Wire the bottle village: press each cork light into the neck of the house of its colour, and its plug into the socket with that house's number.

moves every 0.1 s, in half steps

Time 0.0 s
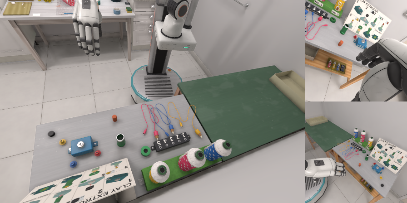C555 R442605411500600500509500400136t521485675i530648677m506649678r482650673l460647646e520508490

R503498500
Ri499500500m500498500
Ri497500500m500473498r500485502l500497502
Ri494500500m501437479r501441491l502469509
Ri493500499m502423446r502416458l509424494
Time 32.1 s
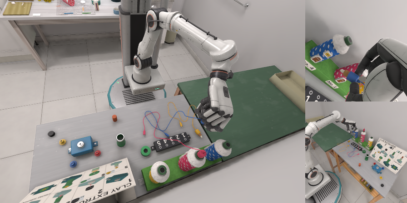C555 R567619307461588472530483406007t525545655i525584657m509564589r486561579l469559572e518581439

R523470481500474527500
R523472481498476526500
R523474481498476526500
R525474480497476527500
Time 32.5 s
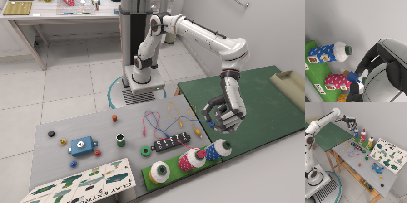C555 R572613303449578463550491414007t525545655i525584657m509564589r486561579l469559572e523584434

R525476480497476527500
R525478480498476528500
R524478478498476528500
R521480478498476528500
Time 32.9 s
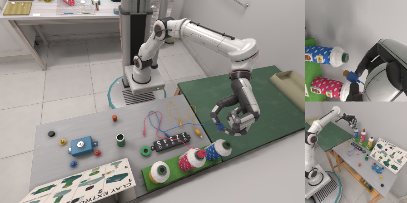C555 R577608297441565452565503424007t525545655i525584657m509564589r486561579l469559572e528587428

R523482477498476528500
R523486477495476528500
R523488477495476528500
R523490474496478529500
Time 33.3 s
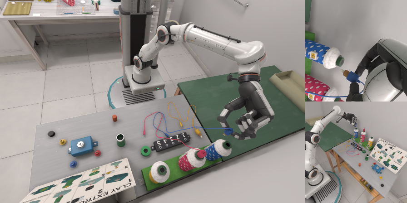C555 R582604291438551440575518437007t525545655i525584657m509564589r486561579l469559572e533590424

R521498471497480527500
R519506467498486518500
R514508471499492508500
R507508483
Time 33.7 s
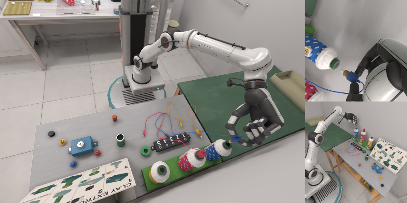C555 R587604284438541433578528445007t525545655i525584657m509564589r486561579l469559572e538596418

R501500494
Rt501508497i501492496
Rt501505498i501495498m500500499
Ri501496498
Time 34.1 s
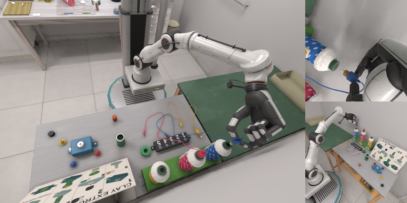C555 R588605283438541433579528445008t525545655i525584657m509564589r486561579l469559572e538596417

R496500501499500498500t501506498i501494498m500499500
R494506502495500493500t501509497i502492496
R494512502494500492500i502491496m500500501
R495512503495500493500t501511496i502489495
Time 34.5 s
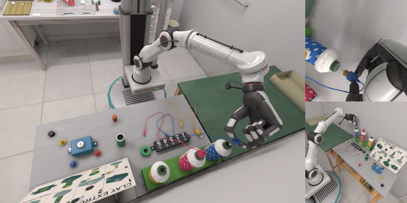C555 R587606283440541432579524444007t525545655i526584657m509564589r486561579l469559572e536594420

R498512504t501512495i502488494
R498512501t501511496i501489495m500500499
R498516501t501509497i501491496
R498516501
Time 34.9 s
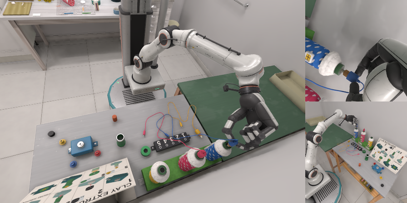C555 R587610283440541432580523444007t525545655i525584657m509564589r486561579l469559572e535593421

R497514502
R497516502
R497520500t502512496i502489495
R497518500t502514495i502487494
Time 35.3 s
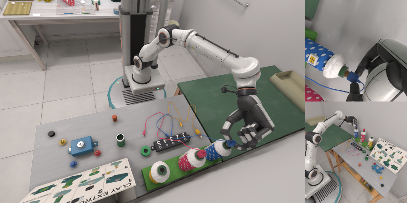C555 R587613283440541431580523444007t524545655i525584657m509564588r486561579l469559572e534592422

R497520500t503515494i503485493
R497524500t504517493i503484492
R497528500t504519492i503482491
R494524499t504520491i504482490
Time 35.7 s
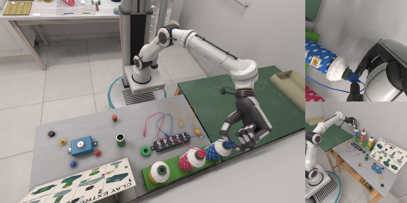C555 R588615283440541431580522444007t523546654i525583656m509564588r486561579l469559572e534592422

R496526498
R496526498
hold
hold
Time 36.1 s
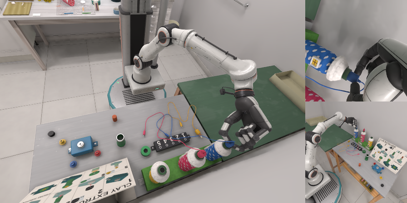C555 R588615283441541431580521444006t524546654i528584656m509564588r486561579l469559572e533591423

R497518500
R497510500
R496502501
R496494501
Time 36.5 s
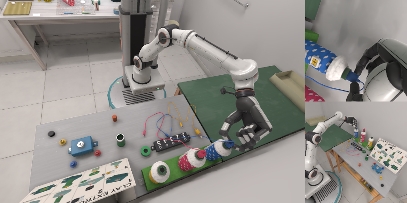C555 R587615283440542431580522444006t525546654i528584656m509564588r486561579l469559572e534592422

R496494501
R496494501t501519492i501481490
hold
hold
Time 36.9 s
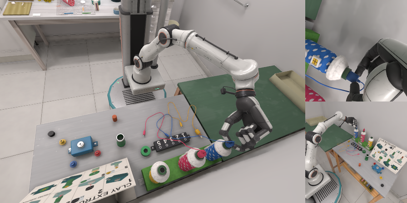C555 R587615283440541432580523444006t524546654i525583656m509564588r486561579l469559572e534592422

R497494500t502515494i503486493
Rt501505498i502495498
R497496500t500499500i501500500
R496498501t500499500i500501500
R496500501t500498500i499501500
R497500502t500498500i499502500
R505494514t500495500i499506499m500499503r500499502l500499502
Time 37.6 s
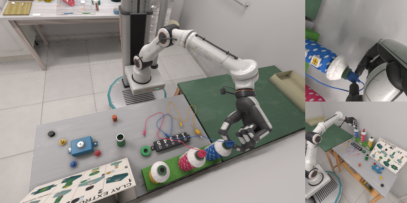C555 R587615283440541431580523444011t525543654i526586657m509564588r486561579l469559572e534592422

R512488528t500496500i499507499m500499508r500500505
R510488539499506491500t500499500i499505500m500500510r500498505l501497507
R502492540497514482500t500502500i499501500m500500509r500497509l501499504
R494498536496520476500m500499508l501498507
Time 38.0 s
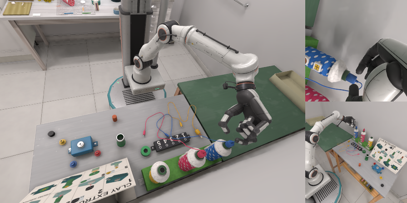C555 R589613292439546435577515438015t525541654i524592656m509563600r486558588l469557578e533589427

R486504529496522473500i500499500m500499506r500501505l501499506
R481506525496522473500r500500503
R478506525495524472500m499500502r500500503
R477510523495524472500r500499502l501500501
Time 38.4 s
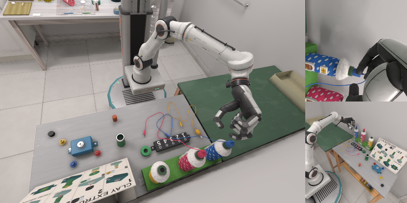C555 R585616298440556443567496426013t525542654i524592656m509562605r486558593l469556584e529586431

R476512522496524473500
R473512521496524473500
R472512520495524472500
R469514519495522472500
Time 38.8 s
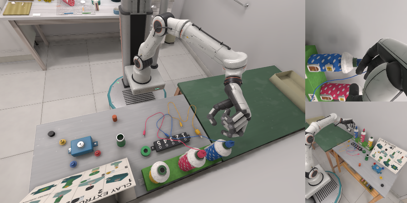C555 R580620302444567451550481416013t525542654i525592656m508562605r486558593l470555584e526584435

R471516518496522473500
R469516519496524473500
R468516517495524472500
R467518516495524472500
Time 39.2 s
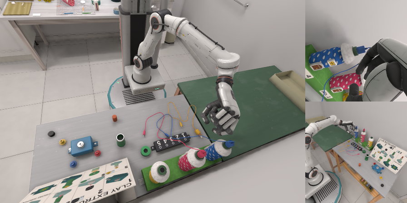C555 R574624306452577457530468410013t525542654i525592656m508562605r486558593l470555584e522582439

R468518517498524472500
R467520516498524472500
R467518516495524472500
R467520516496522473500
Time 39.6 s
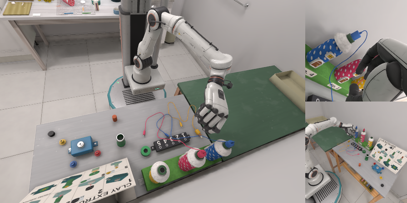C555 R568629310463585462506461408013t525542654i525592656m508562605r486558593l470555584e518580442

R467520516496522473500
R466522514496524473500
R468522513496524473500
R468524513496524473500
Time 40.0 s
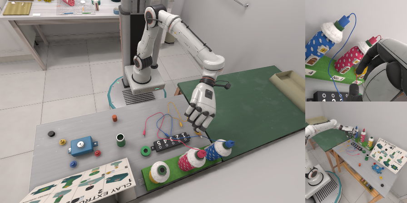C555 R563634312473590464485460410013t525542654i525592656m508562605r486558593l470555584e515579446

R466522514496522473500
R466524514495522472500
R466524511495524472500
R466526511496524473500
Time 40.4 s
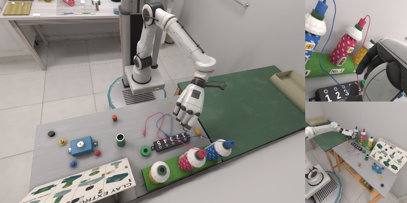C555 R556640315487592464461462416013t525542654i525592656m508562605r486558593l470555584e511578449

R468526513496522473500
R468526513496522473500
R466526511496524473500
R468528510496524473500
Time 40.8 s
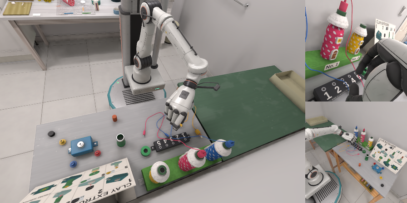C555 R550647317502592461438471427013t525542654i525592656m508562605r486558593l470555584e508578452

R468530510496524473500
R470530509496524473500
R470530509495522472500
R471532508495522472500
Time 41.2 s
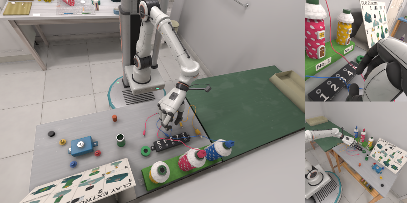C555 R544654319515589456421484440013t525542654i525592656m508562605r486558593l470555584e506578455

R473534507496524473500
R475536506496524473500
R477538506496520473500
R482540503499512484500
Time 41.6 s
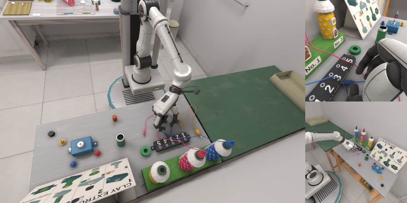C555 R539662319525583451411499454013t525542654i525592656m508562605r486558593l470555584e505578456

R489536498499506496500
R494522499500502500500
hold
hold
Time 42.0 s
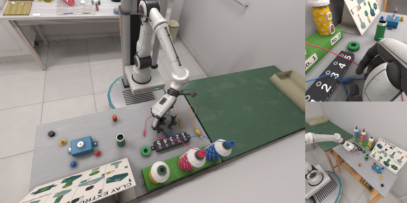C555 R539666319525583450411500455013t525542654i525592656m508562605r486558593l470555584e506578455

hold
R501502484
R504508471
R504516471
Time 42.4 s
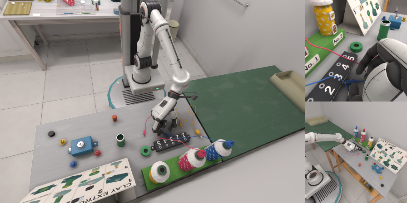C555 R539667315525583451411500455013t525542654i525592656m508562605r486558593l470555584e507578452

R503520480
R500520490
R499516496
hold
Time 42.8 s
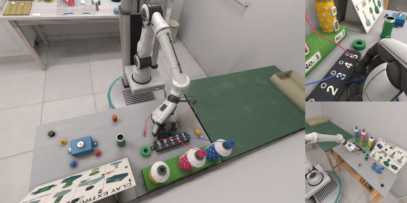C555 R540671313525583450411500455013t525542654i525592656m508562605r486558593l470555584e509579447

R500502503
hold
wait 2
R498502501t499504500i500496500
hold
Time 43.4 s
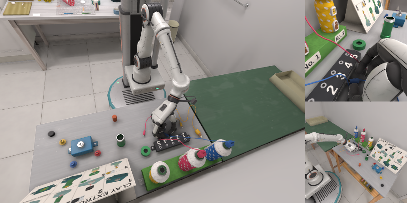C555 R539671313525583450411500455011t525544654i525590656m508562605r486558593l470555584e509579447

R498504501i500496500
Rt500503500i501495500
hold
Ri500496500
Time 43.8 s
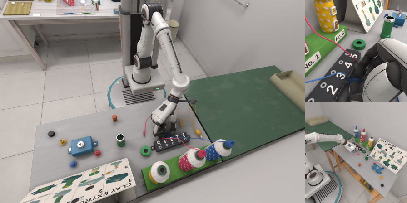C555 R540671313525583450411500455005t525547654i526586656m508562605r486558593l470555584e509579448

R498502501t499503500i500495500
hold
Rt499503500i500495500
Rt499503500i500495500
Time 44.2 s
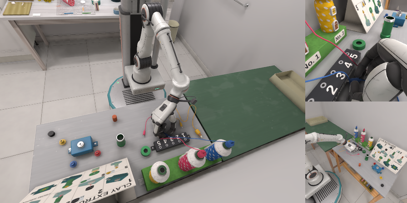C555 R539671313525583450411500455001t525549654i526581657m508561605r486558593l470555584e509579448

Rt499503500
Rt500504500i501495500
Rt499500500i500499499
Rt500503499i501496498m500500499r500500499l500500499
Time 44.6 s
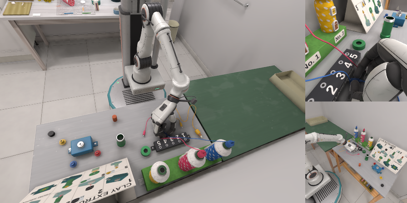C555 R539671313525583450411500455000t525550655i526579657m508561605r486558593l470555584e509579448

Rt500507497i501493496m500500495r500500496l501500496
Rt500508497i501492496
Ri501493497m500500495r500500496l501501496
Rm500500496r500500496l501501496
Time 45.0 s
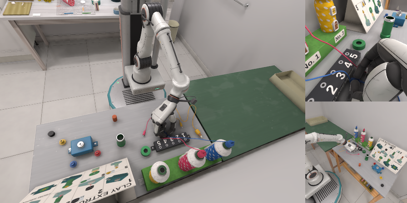C555 R540671313525583450411500455000t525551654i526577656m509562599r486557588l470556580e509579448

Rm500500496r500501496
Rm500500496r500501496l500501497
Rt500508497m500500496r500501496l500501497
Rm500500496r499501496l500501497
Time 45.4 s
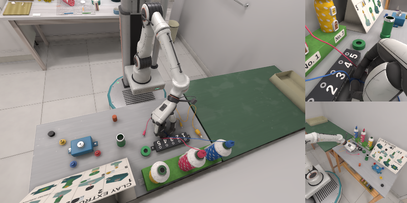C555 R539671313525583450411500455000t525551654i526577656m509562594r486558583l470557575e509579448

Rm500501496r499501496l500501497
hold
Rm500502498r500502498l500501498
hold
R496492505
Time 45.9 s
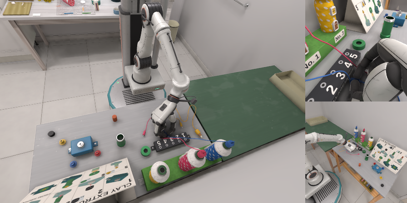C555 R539671313525583450411500455000t525551654i526577656m509564590r486560580l469559572e509579448

R493476515
R489458520501496509500t500507497m500500499r499501499
R488444521505488521500t500504498i501496498
R487442516508482529500m500500501r500501500l500500501
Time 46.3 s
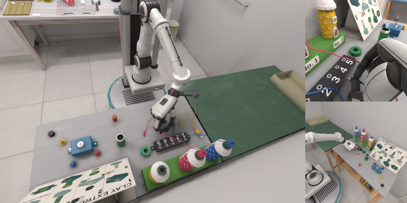C555 R537662317519587453414492450000t525552654i526577656m509564589r485561579l469559572e507578453

R486450512510480532500t500505498m500500501
R489462505510482532500i500495498
R490468500509482533500t501506497i501494497m500500499l501500500
R492472496509482533500t500507497i501493497
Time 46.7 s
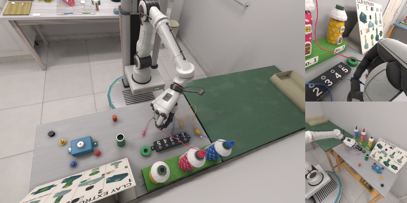C555 R534654318502592462426476437000t525552655i526577657m509564589r486561580l469559573e506578455

R494474495509482533500t501508496
R494480492507482531500i501492496
R493482490507482531500t501508497
R493484490509482530500r499500499
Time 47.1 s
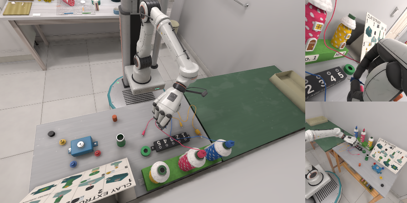C555 R532650317486593467441465427000t525552655i526577657m509564589r486561580l469559573e507578453

R496484488509482530500
R497488485509480533500
R497492485509480533500
R497492485507482531500
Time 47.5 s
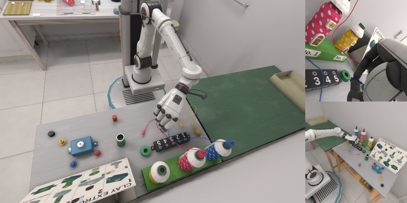C555 R530647314466589470464459416000t525552655i526577657m509564589r485561580l469559572e509578450

R499496484506482530500
R500498483507480531500
R502498482507480531500
R502500482507482531500
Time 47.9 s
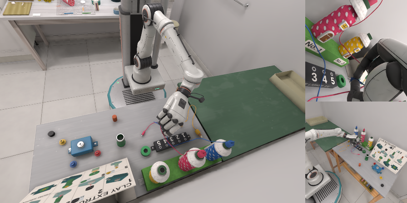C555 R529646310450581470487458410000t525552655i526577657m509564589r485561580l469559572e511579447

R503504480507482531500
R505504479507482531500
R506508481509482530500
R508510480509480530500
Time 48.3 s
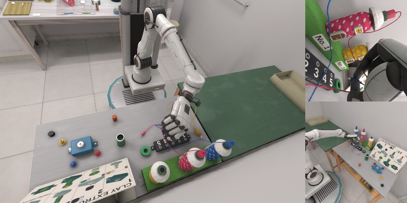C555 R530647305436569467509464407000t525552655i526577657m509564589r485561580l469559572e513580442

R509514479509480533500
R516520477509480533500
R520526476507482531500
R524528478505486521500
